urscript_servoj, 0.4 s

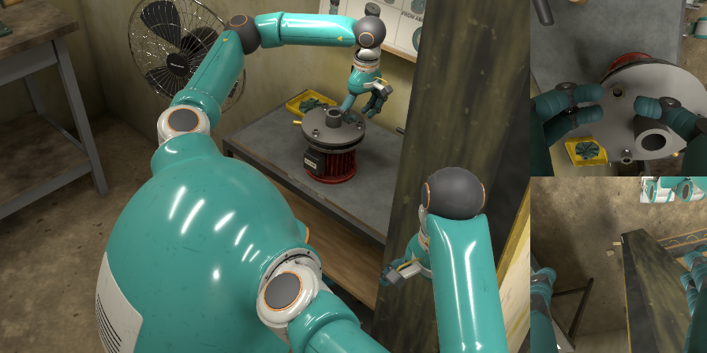R joints -47 97 115 134 -42 114 147, 182 -344 301, 0 0 -100, 0 100 0, 126, tips 0 -75 146, 12 74 147, -12 74 147. L joints 110 66 -73 93 -77 96 -125, 520 206 188, 0 0 -100, -100 -4 0, 27, tips 0 23 130, 12 -21 131, -12 -22 131. Torso joints 439. Base. Camera -272 -660 1024, 38 64 -66, 85 -53 -3
servoj([-0.8140, 1.6920, 2.0152, 2.3343, -0.7249, 1.9975, 2.5603]) # right
rq_move(0) # right
set_thumb([0.000, -0.075, 0.146]) # right
set_index([0.012, 0.074, 0.147]) # right
set_middle([-0.012, 0.074, 0.147]) # right
servoj([1.9157, 1.1461, -1.2670, 1.6180, -1.3469, 1.6825, -2.1835]) # left
rq_move(200) # left
set_thumb([0.000, 0.023, 0.130]) # left
set_index([0.012, -0.021, 0.131]) # left
set_middle([-0.012, -0.022, 0.131]) # left
set_torso([0.439])
set_base([0.000, 0.000, 0.0000])

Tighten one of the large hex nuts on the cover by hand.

servoj([1.9590, 1.1420, -1.2457, 1.5823, -1.3201, 1.7390, -2.1935]) # left
set_index([0.012, -0.022, 0.131]) # left
set_base([0.000, 0.000, -0.0003])
